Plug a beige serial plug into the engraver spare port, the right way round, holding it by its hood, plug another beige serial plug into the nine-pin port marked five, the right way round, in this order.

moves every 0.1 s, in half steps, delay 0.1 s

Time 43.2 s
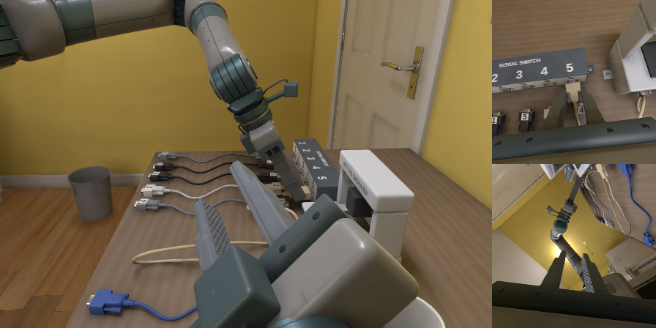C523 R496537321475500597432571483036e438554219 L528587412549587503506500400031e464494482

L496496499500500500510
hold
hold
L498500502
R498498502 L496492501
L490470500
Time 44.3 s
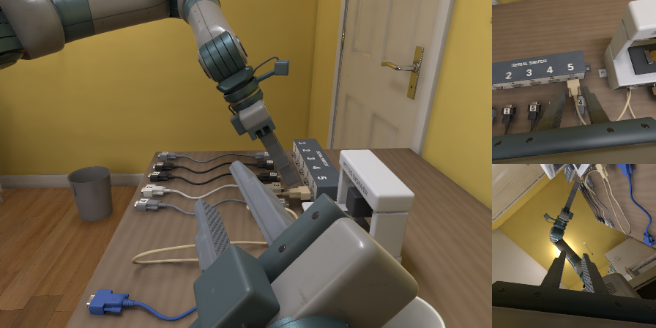C523 R496537321475500597432571483036e438554219 L521574412549587503506500400041e458487486

L425446496e477470513
L443462498
L466478499
hold
L494496499
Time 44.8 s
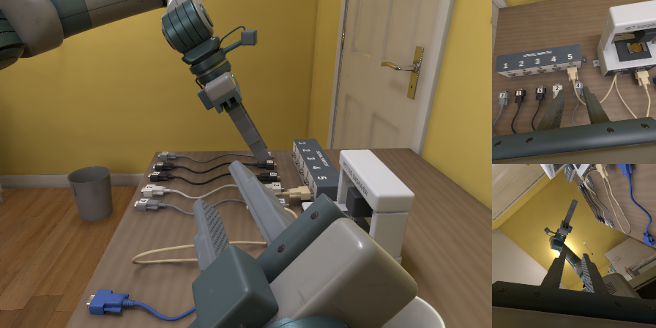C523 R496537321475500597432571483036e437554219 L509565411549587503506500400041e454483489

hold
hold
hold
hold
hold
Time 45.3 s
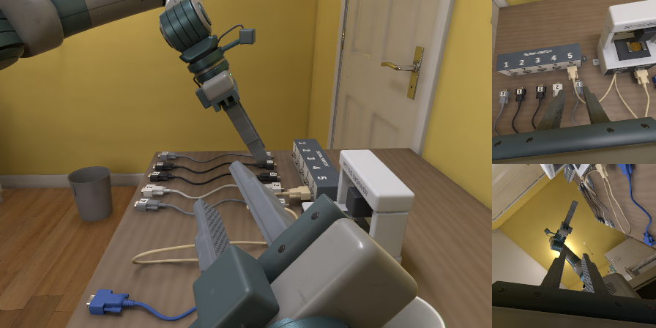C523 R496537321475500597432571483036e438554219 L508565411549587503506500400041e454483488

hold
hold
hold
hold
hold
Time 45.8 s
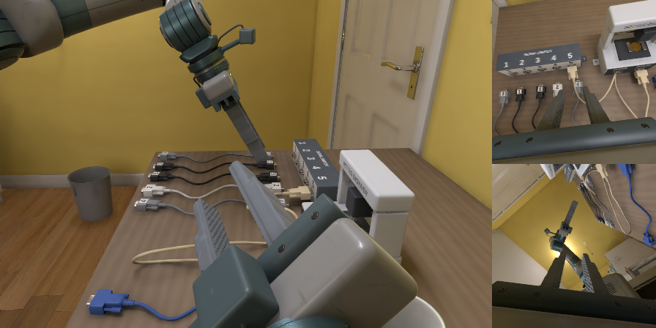C523 R496537321475500597432571483036e437554219 L508565411549587503506500400041e454483488

done
